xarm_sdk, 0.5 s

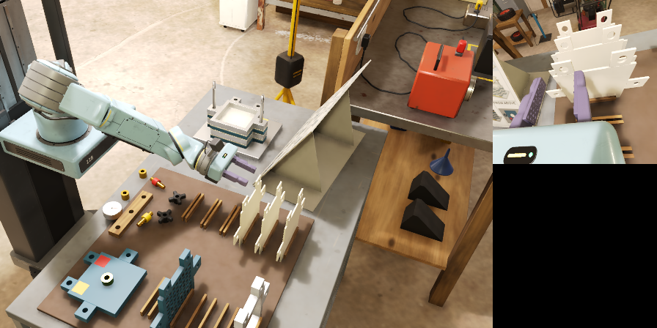R 708 -83 154, 98 1 -21, 1 -100 0, 42. Base. Camera 1027 -869 962, -28 69 -66, 91 40 4
arm.set_servo_cartesian([707.9, -82.9, 154.4, 179.1, -77.9, 1.4])
arm.set_gripper_position(491)
base.move(0.0, 0.0, 0.0)

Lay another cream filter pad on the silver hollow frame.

arm.set_servo_cartesian([730.7, -82.5, 149.5, 179.0, -77.9, 1.0])
base.move(0.0, 0.1, 0.0)
